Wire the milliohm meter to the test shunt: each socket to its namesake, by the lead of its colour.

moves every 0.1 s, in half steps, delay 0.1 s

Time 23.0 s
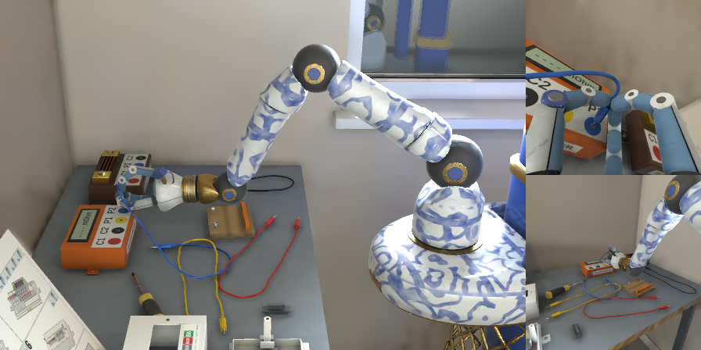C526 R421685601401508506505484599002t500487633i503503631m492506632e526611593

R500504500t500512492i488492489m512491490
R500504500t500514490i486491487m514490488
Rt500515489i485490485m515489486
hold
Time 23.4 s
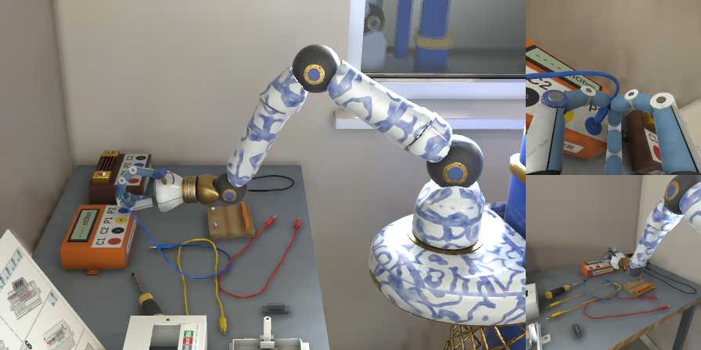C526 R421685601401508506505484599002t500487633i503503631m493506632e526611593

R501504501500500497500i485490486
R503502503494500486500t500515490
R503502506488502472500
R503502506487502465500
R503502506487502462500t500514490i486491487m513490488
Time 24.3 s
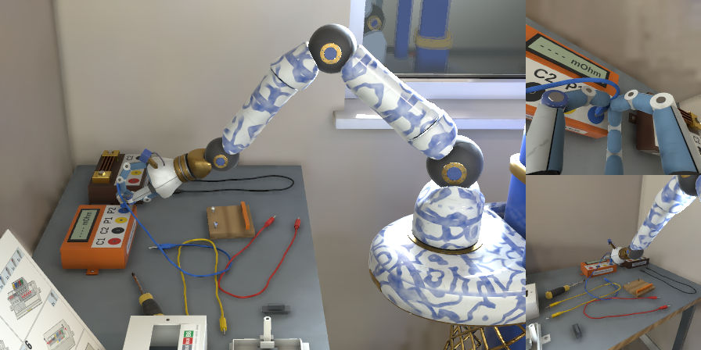C526 R421686602410544506504496600002t500487633i503503631m493506632e534601594

R503516500493504476500t500514491i486491487m514490488
R500524500t500515489i485490485m515489486
R496528501
R493526499
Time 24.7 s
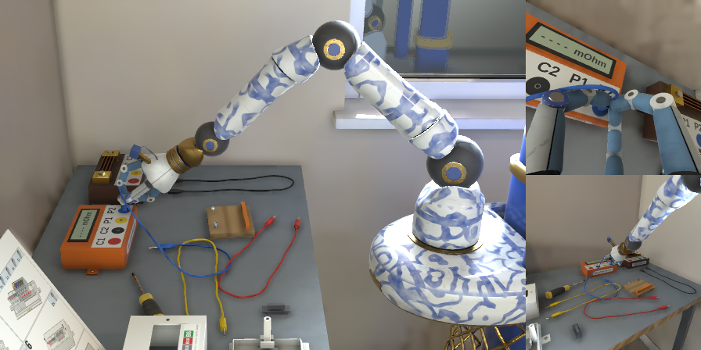C526 R422688603418558505507501600002t500487633i503503631m493507631e534600594

R496528496
R501530493t500515490i485490486
R506532497
R509534503
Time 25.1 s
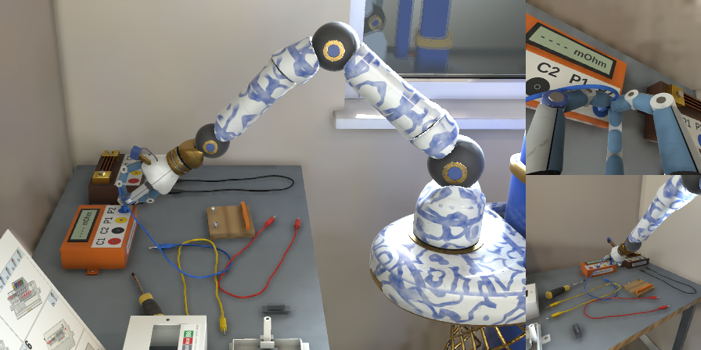C526 R422689602418557505507501600002t500487633i503503631m493507631e534600594

R504536507
R499536510
R497532506
R499526501
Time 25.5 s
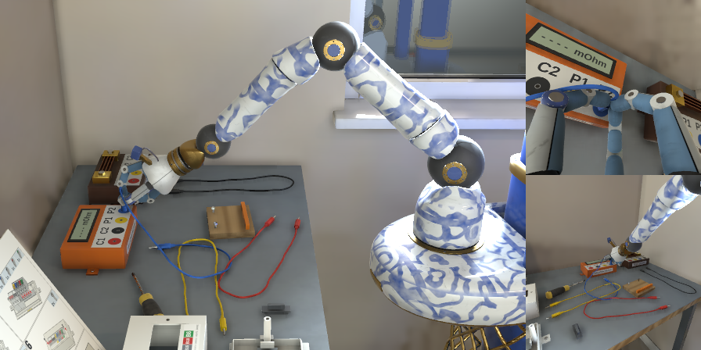C526 R422689603418556505507501600002t500487633i503503631m493507631e534600595

R499518499
R500510500
R499508501
hold
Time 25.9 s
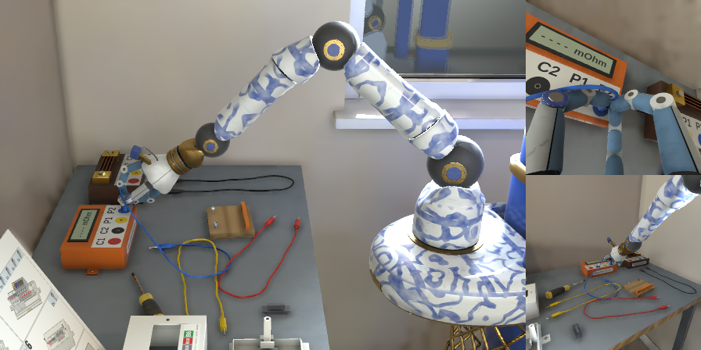C526 R422688603418558505507501600002t500487633i503503631m493507631e535600595

hold
R499508501t500513491i487491488m513490488
R499506501t500506495i497497495m504495495
R499504501t500497499i509504500m494501500
R500502500t500494500i514507501m490503501
R500498500t500493500i515507502m491503502
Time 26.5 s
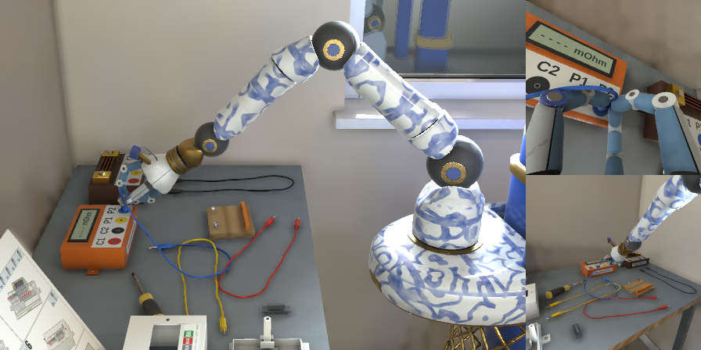C526 R422689603419558505507501600006t500485632i506505630m491507630e535600594

R499496499t500494501i510505502m493502502
R499494499t500498500i503502501m497501501
hold
Rt500501500i499499500
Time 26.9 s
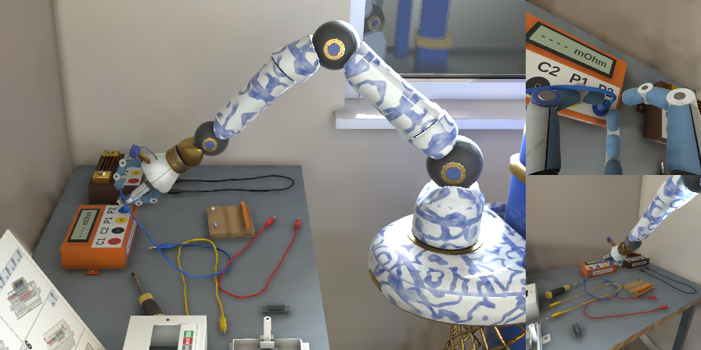C526 R422688603419558505507500600024t500480632i518510632m483509633e535599594

hold
R503498500t500497500i502501500m498502500
R516486498i503502500m497502500
R534474497506502497500
R559460494518502481500
R582454490529498461500
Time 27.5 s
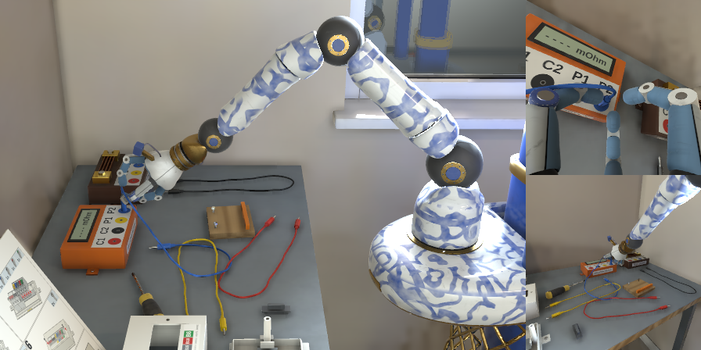C526 R426685602419559506507499600029t500477632i519511632m481511633e538596592

R603454489532494447500
R616462490530488440500
R621474490525480437500
R624484493516472438500
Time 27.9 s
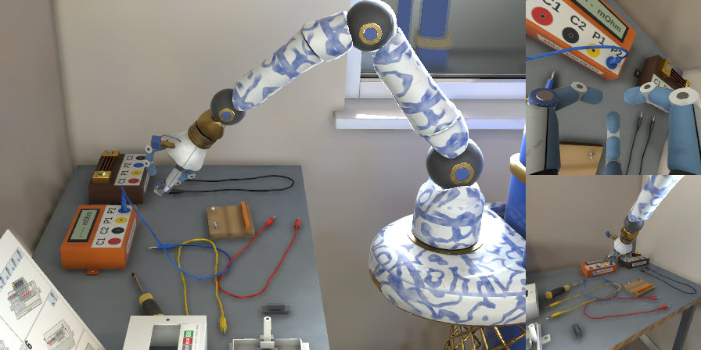C526 R446677600441579517498477597030t500477632i520512632m480512633e550584577

R627490493509460442500
R626494491504450445500
R627504490499442449500
R627514490495440453500
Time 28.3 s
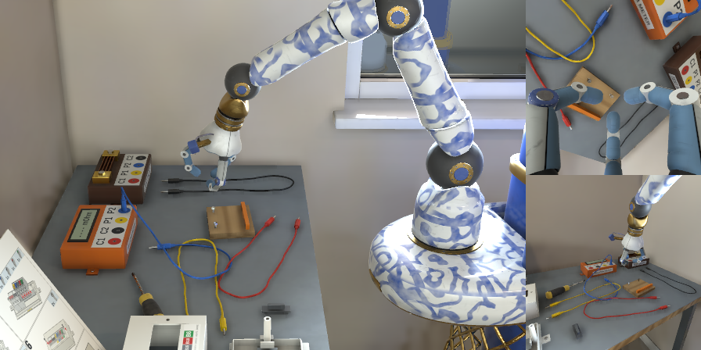C526 R473675599471595513462476589030t500477632i520512632m480512633e562578579

R621530490491440461500
R619546490490440465500
R612562491493438476500
R603570492497438489500
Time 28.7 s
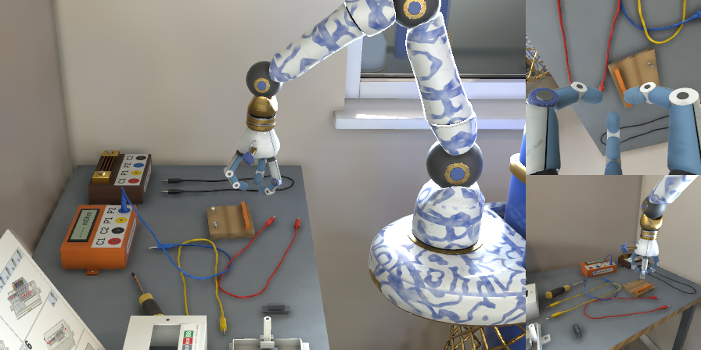C526 R499681596495600502424495565030t500477632i520512632m480512633e569575582

R582572493499442496500
R558568495500448497500
R531556497500460497500
R511538500500476500500
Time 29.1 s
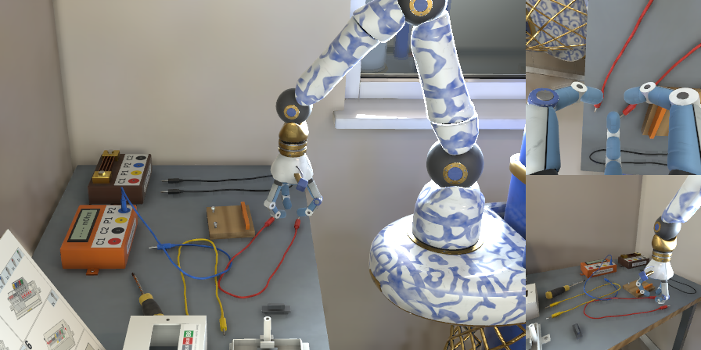C526 R517696595500600500404500528030t500477632i520512632m480512633e571575584

R500520500500488500500
R500506500
hold
hold
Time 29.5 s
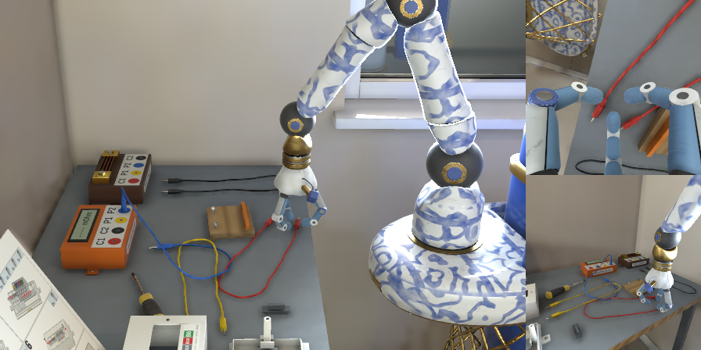C526 R518701595500600500401500517030t500477632i520512632m480512633e568576585

R502510521500498500500
R505522541500496500500
R503528542500496500500
R500528528
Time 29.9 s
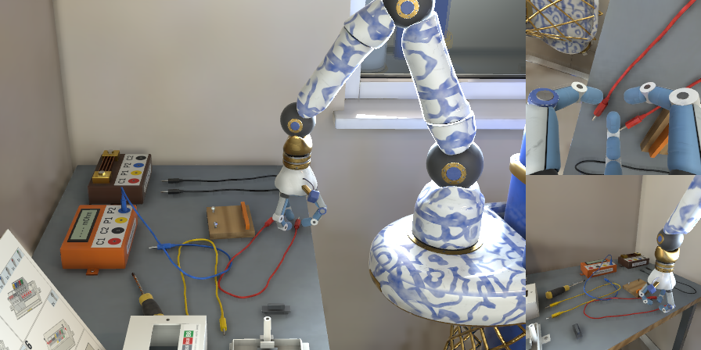C526 R519703599500600500401500515030t500477632i520512632m480512633e566577587

R499526513
R500524506
R501514501
hold
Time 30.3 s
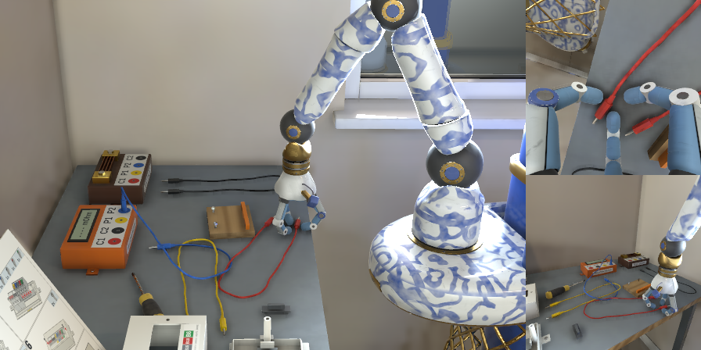C526 R519709603500600500401500514030t500477632i520512632m480511632e561579589

Ri500500501
Rt500499501
Rt500503501i499499501m501499501
R500504500t500505501i497498501m503498501
Ri497498501m504498501
Rt500503501i496498501m504498501
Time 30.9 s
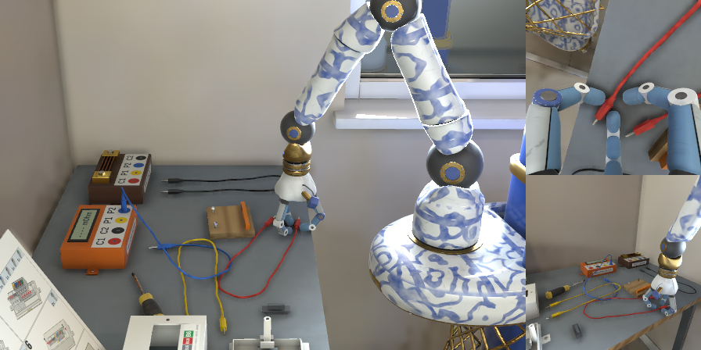C526 R519709603500600500401500514024t500481632i518510632m482510632e561579589

Rt500503501i496498501m504498501
Ri496498501m504498501
Rt500503500i496498500m504498500
R500506500t500498500i496498500m499500500
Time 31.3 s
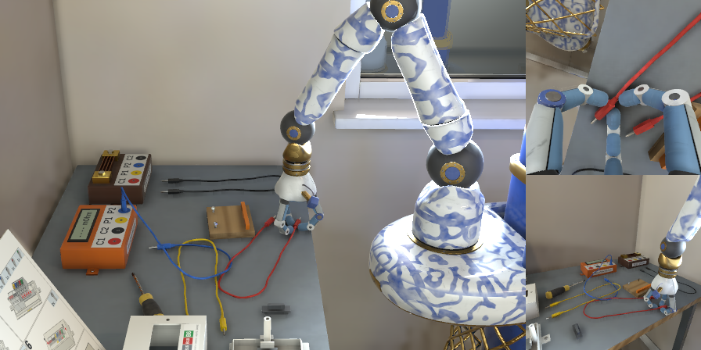C526 R519709603500600500401500514016t500484632i514508632m486508632e561579589

Ri496498500
Rt500501500i499499499m502498499
Rt500504498i496498497m506497497
Rt500507497i494496495m509495495
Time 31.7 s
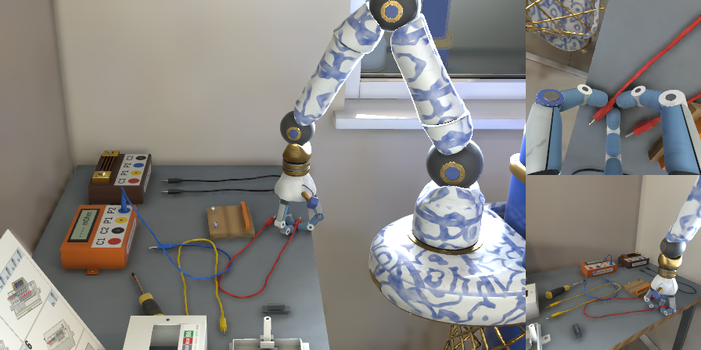C526 R519709603500600500401500514013t500484631i511507631m487508631e561579589

Ri493496495m508495495
R499502501i494496496
hold
Rt500506498
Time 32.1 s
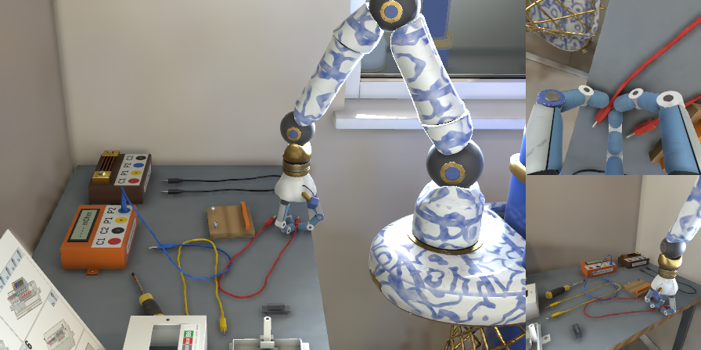C526 R519709603500600500401500514007t500485631i507505629m492508630e561579590

hold
hold
hold
hold
R499500501
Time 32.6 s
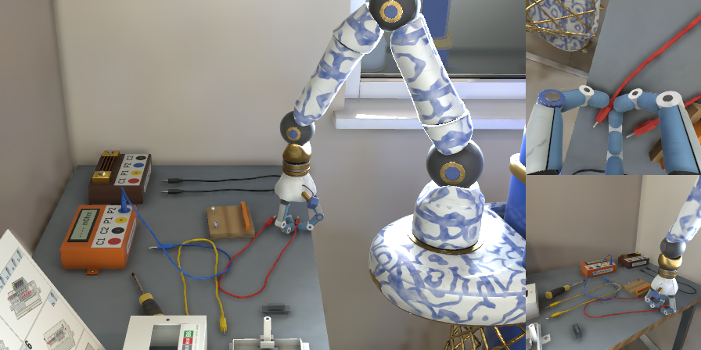C526 R519709603500600500401500514007t500485631i507505629m492508630e561579590

R499494501
R500484500
R500472500i498497499m503495498
R501466499t500505498i499498500m502496499
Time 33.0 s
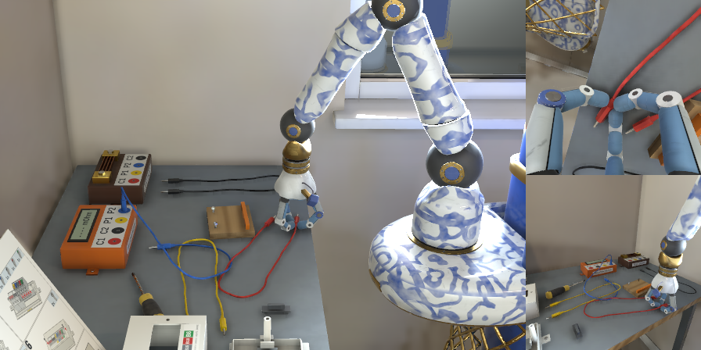C526 R519707603500600500401500514007t500485632i507505629m492508630e562579589

R499474499
hold
Rm502495498
hold
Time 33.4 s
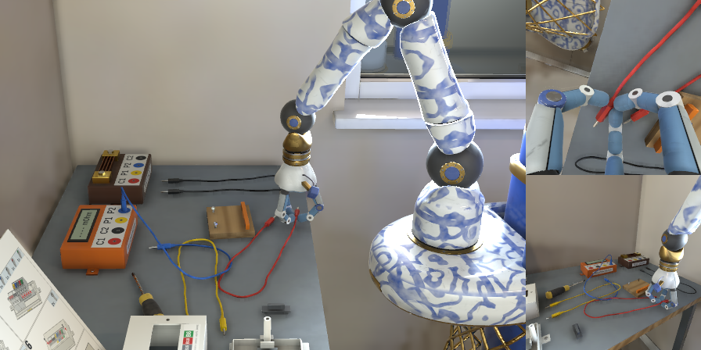C526 R518703603500600500401500514007t500485633i507505630m492508631e566577588

R500496500t500506497i497497498m504495497
R500480497t500509494i494495494m507492493
R498458493i493495494m508492493
R494428486500506500500t500511494i492494494m509491493
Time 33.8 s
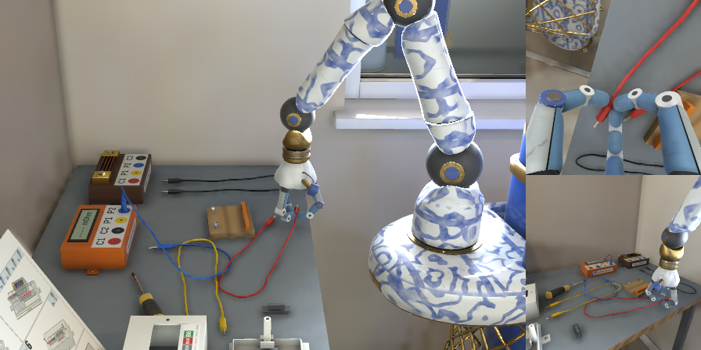C526 R518700602500600500401500514006t500486632i506505629m493508630e568576587

R490408476500512500500
R481402454500514500500t500511493i491494493m509491492
R472410431499512499500t500513492i489493491m511489490
R463428409499510499500t500514490i488492489m513489488
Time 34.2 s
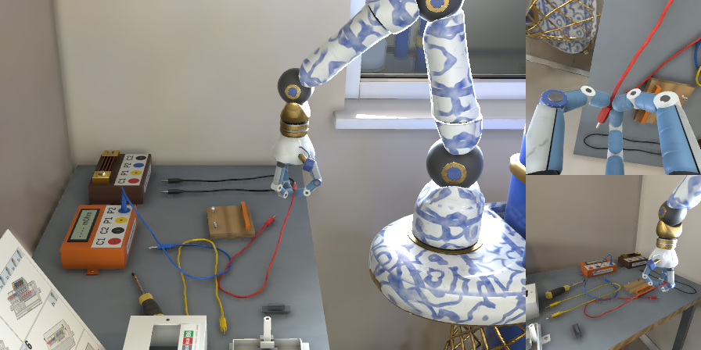C526 R516682595500600501402499522004t500487632i506504630m494507630e579572582

R456448393499510501500t500514491
R446462389496514507500m513488488
R436466396492518517500
R422468413485526530500
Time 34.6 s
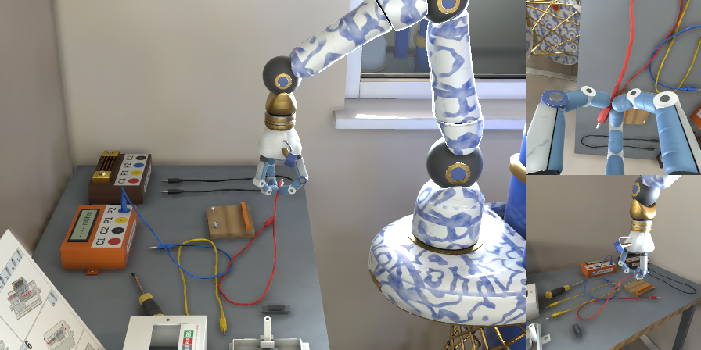C526 R506671574496600500405497531003t500487632i506504630m494508630e581572578

R409468428479534538500
R399468446472542543500
R395468459468548547500
R394468472464550549500
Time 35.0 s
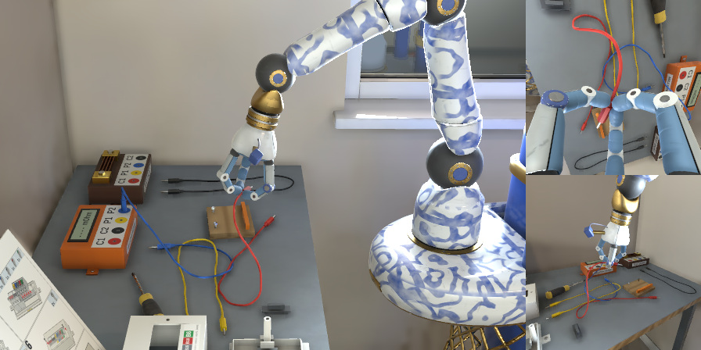C526 R486665560469595489419480556003t500487632i506504630m494508630e579572577

R394470477462548550500
R391474480463546553500
R389474485463544556500
R387480496467540557500
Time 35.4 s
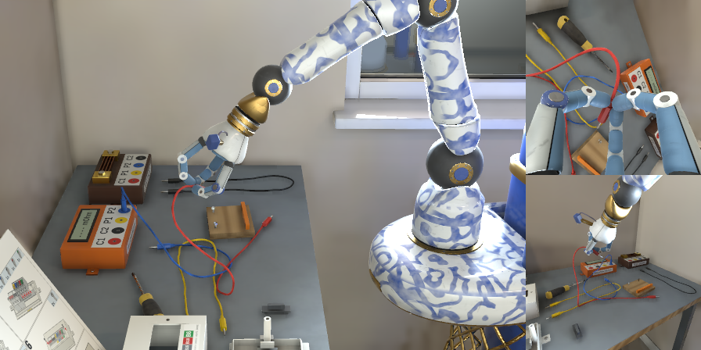C526 R463658555435574484452476584003t500487632i506504630m494508630e575573576

R387490513472536557500e424526504
R403514539482532555500e412536507
R422540558491528555500
R433568555498524551500
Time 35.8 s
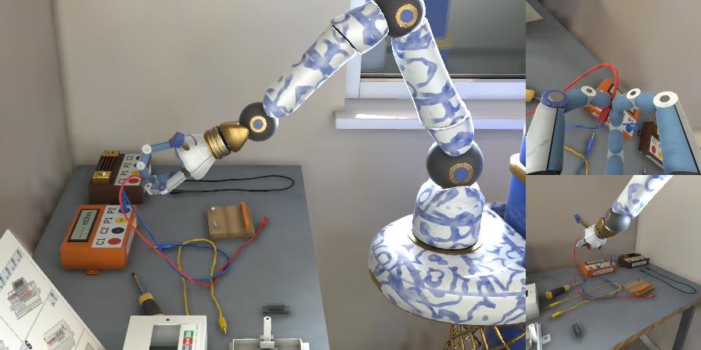C526 R440657559409542493482479596003t500487632i506504630m494508630e561578576

R433590540501522545500
R439592522500516534500
R452582512502510524500
R466560506
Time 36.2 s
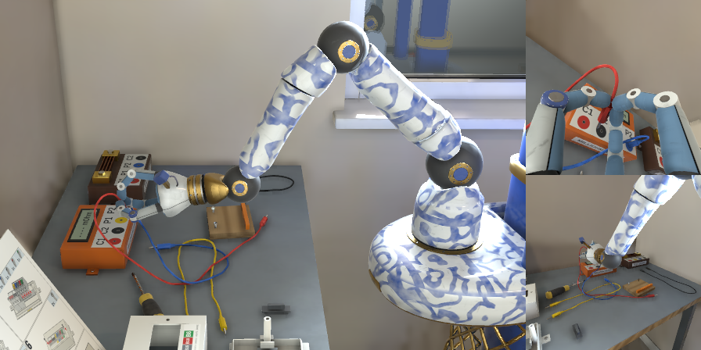C526 R427673566401516505501477597003t500487632i506504630m494508630e537595576

R475542503
R487520504t500512492i489493491m511489490
Rt500510494i492495494m508491493
hold
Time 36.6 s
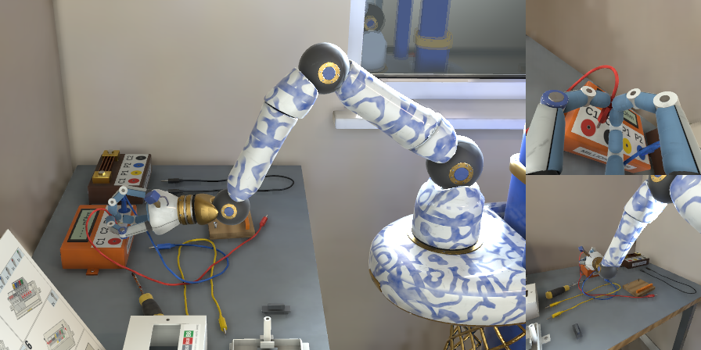C526 R422680567401512506503477597003t500487632i506504630m494508630e528605576

hold
R496512493m509491492
R493524487
R491524492
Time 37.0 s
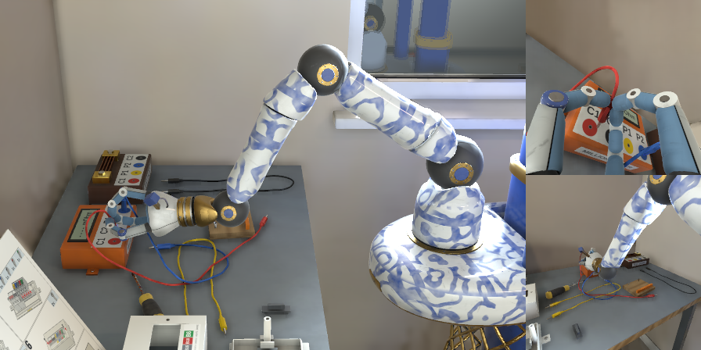C526 R422682566401512506503477597003t500487633i506504630m494508631e527606576

R492516503
R493510507
R494510506
R497508503
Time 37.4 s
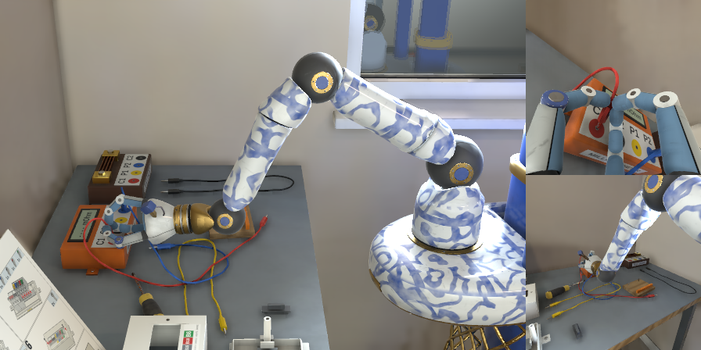C526 R420685566401512506503477597003t500487633i506504630m494508631e525610575

R500508500
Rt500511493i491494492m510490492
Rt500513492i489493491m511489490
Rt500514490i487492488m512488488
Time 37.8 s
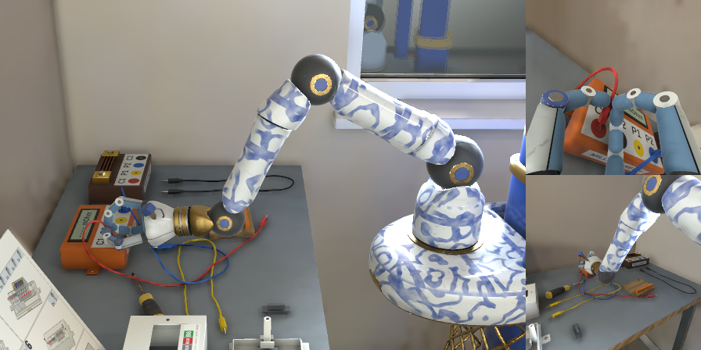C526 R420686565401512506503477597003t500487633i506504630m495508631e524611575

Rt500515490m513488487
R500504503500502497500t500517488i484490485m516486484
R502502507493502487500t500521483i479487477m521483476
R506498511486502475500t500522482i478487476m522483475
R509500514483504466500i478487475
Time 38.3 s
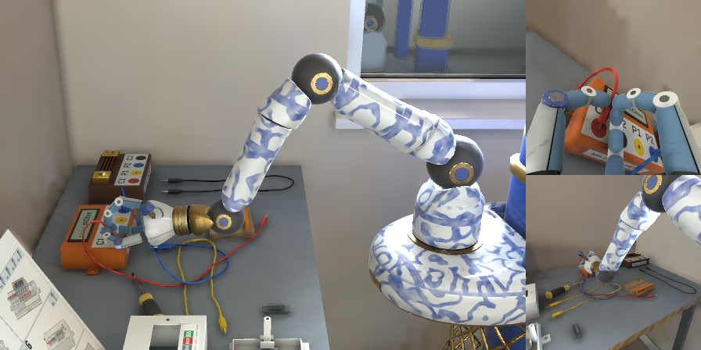C526 R420686566401515506503478598003t500488633i506504630m495507631e525609575

R507504515481504465500t500522482m522483474
R509508517483506466500i477487475
R509510517484506465500
R509514511484506462500t500523480
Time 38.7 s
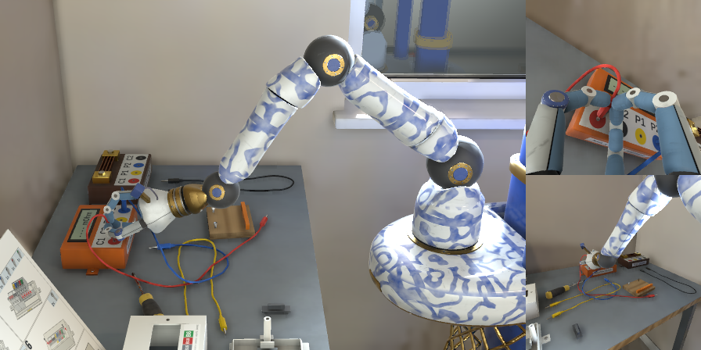C526 R421686568408538506503491600002t500487633i506503630m496507631e531602578

R507518507485508466500
R507522501491504477500
R503526500t500525478i477487475m522483474
R499530501500500494500
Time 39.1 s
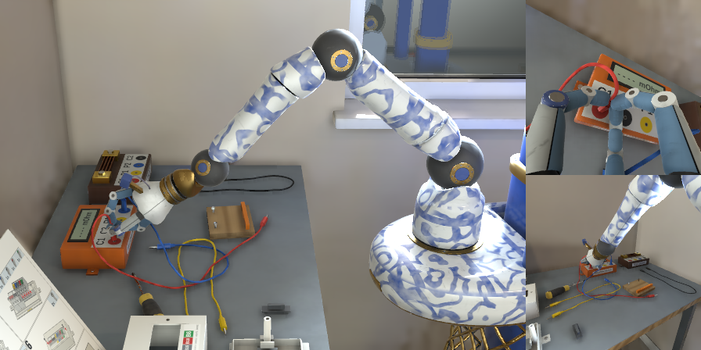C526 R422688569418556505506500600002t500487635i505502630m496507631e533599575

R494530500
R497532497
R501532493
R507534496
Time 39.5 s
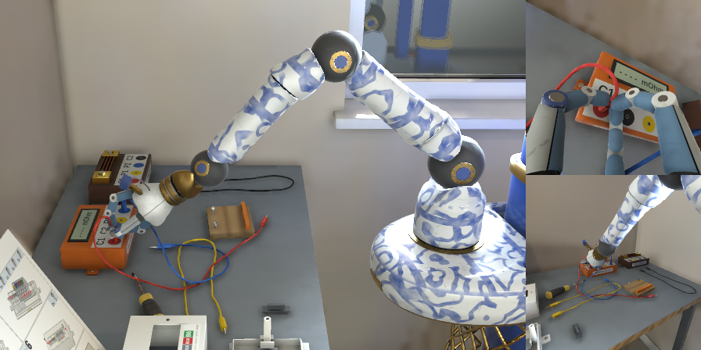C526 R422689570418557505507501600002t500487634i505502630m496507630e532600576

R510536501
R506536506
R500536508
R499532504
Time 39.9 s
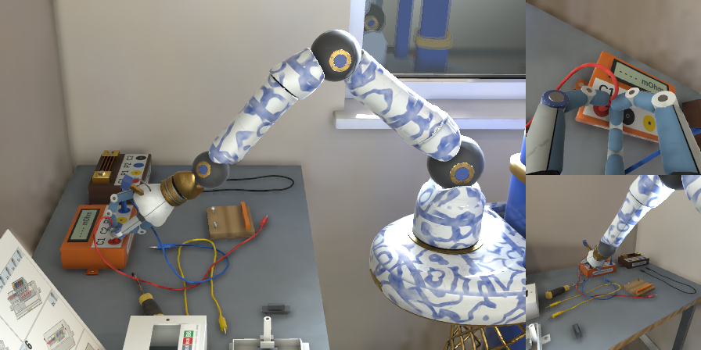C526 R422689570417556505507501600002t500487635i506502630m496506630e532600576

R499526499i477488476
R500518497
R501512499
R500510500m522483475
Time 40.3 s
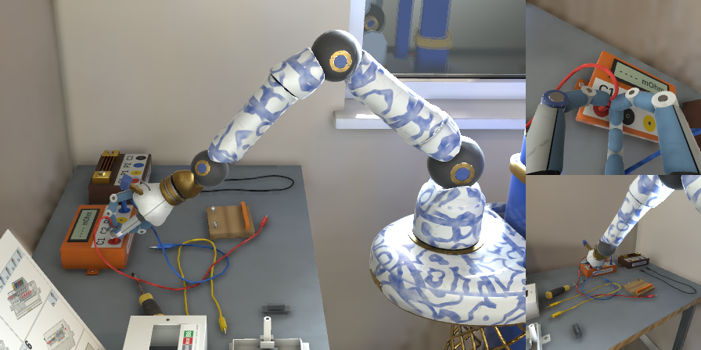C526 R422689570418557505507501600002t500487635i505502630m496506630e533600576

hold
hold
R500508500t500523481i479489479m520485478
R500506500t500512489i491496491m508492490
R500504500t500499496i506504500m494501500
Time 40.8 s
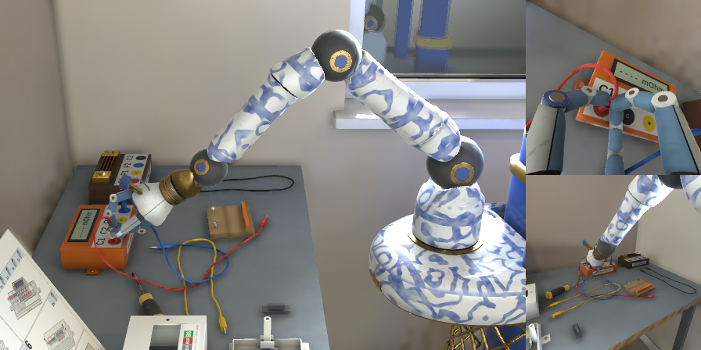C526 R422689569419558505506501600002t500487635i505502630m496507630e533599575

R500502500t500494498i512507503m488504502
R501498501t500493499i513508504
R500496500t500494500m490502503
R500496500t500498500i503502501m496500501
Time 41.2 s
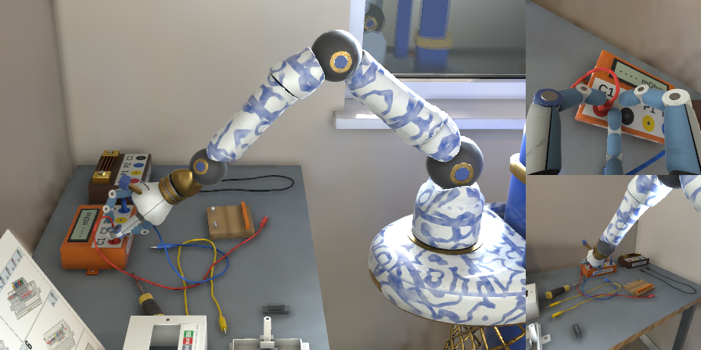C526 R422689570419558505506500600020t500480633i516509632m486510632e533599575

Rt500501500
hold
hold
R516488498t500497500i503501500m497502500
R530474498503496497500
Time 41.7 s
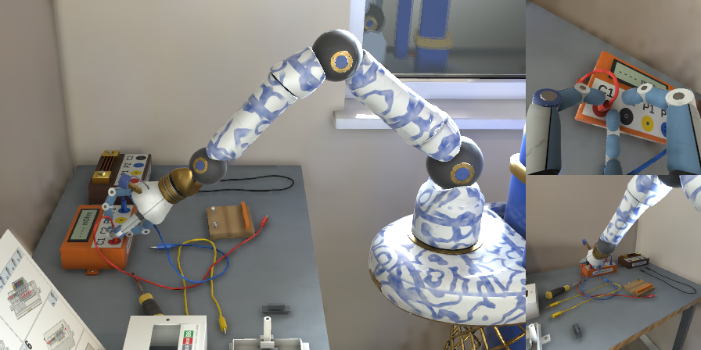C526 R422689570419558505506500600023t500480633i517510633m483509633e533599574

R538462498515480487500
R537464500532464476500i501501500
R534468502541454470500
R533470504542448465500
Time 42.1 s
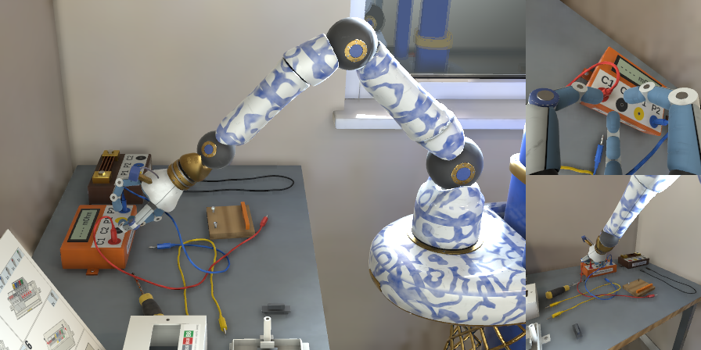C526 R429683569424565501492489599029t500477633i520511633m480511633e541592571

R530474510542446465500
R526480511541444467500
R521484512538440467500
R519488512534440468500
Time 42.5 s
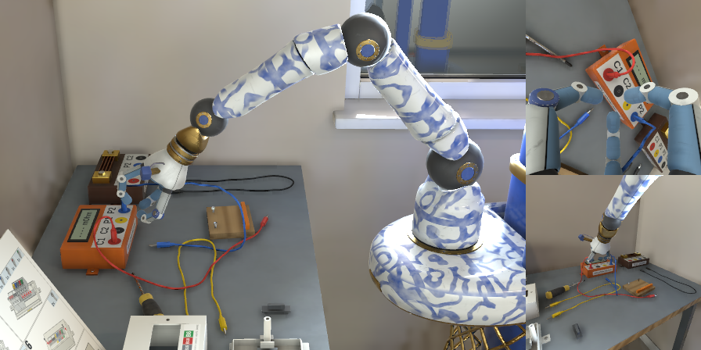C526 R436678570441581497451468581030t500477632i520512633m480511633e544589567

R517490514532438470500
R516492515529436470500
R514494514525434471500
R516496513524432473500
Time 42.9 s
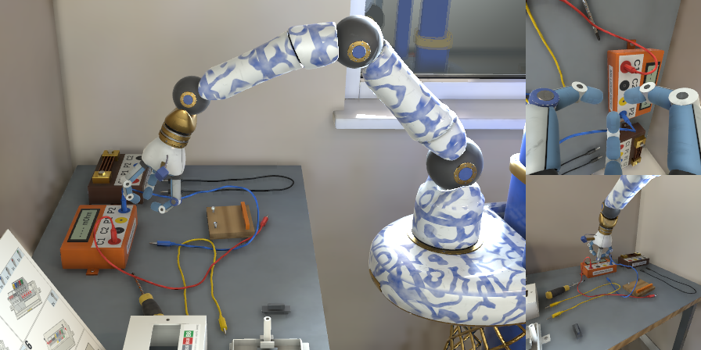C526 R441676573462592496416467543030t500477632i520512633m480511633e541592571

R516498513522432474500
R517500514519432474500
R517504514515430476500
R517506514511428477500
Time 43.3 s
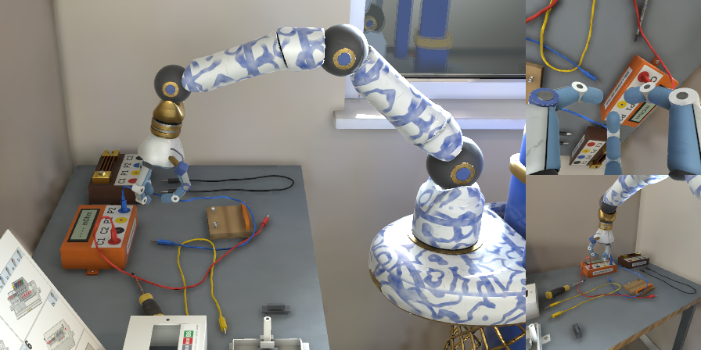C526 R445675576482598497402482492030t500477632i520512633m480511633e535597575

R517512514510428479500
R519520512507428482500
R520528514506426489500
R520534514503424497500
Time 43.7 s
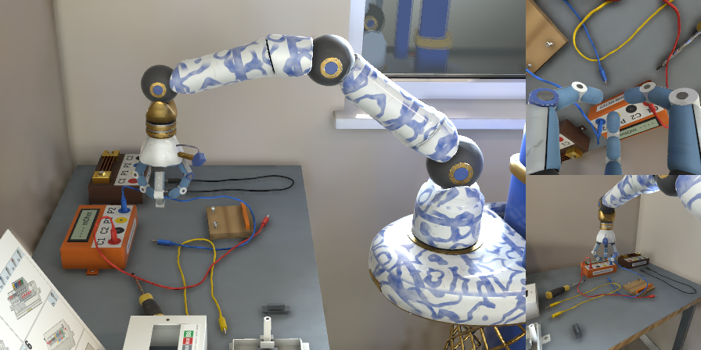C526 R449678579498600499418498443030t500477632i520512633m480511633e530603578

R520544514500424500500
R519550512500424500500
R519554512500424500500
R517556511500426500500
